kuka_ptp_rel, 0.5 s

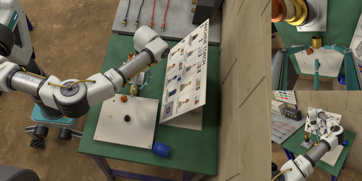R joints 99 21 -100 72 -84 100 -95, 567 -85 909, -16 -23 -96, 82 -57 0, 59, tips 0 -36 200, 31 18 199, -31 18 199. Torso joints 308. Camera 670 -634 1912, -8 47 -88, 99 13 -2

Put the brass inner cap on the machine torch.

PTP_REL {A1 -3.21, A2 0.62, A3 -1.27, A4 0.90, A5 -2.03, A6 -2.75, A7 0.52}
GRIP(44.2)
SET_thumb({thumb_x 0.0, thumb_y 6.3, thumb_z 0.0})
SET_index({index_x -4.5, index_y -2.6, index_z 0.1})
SET_middle({middle_x 4.1, middle_y -2.8, middle_z 0.1})
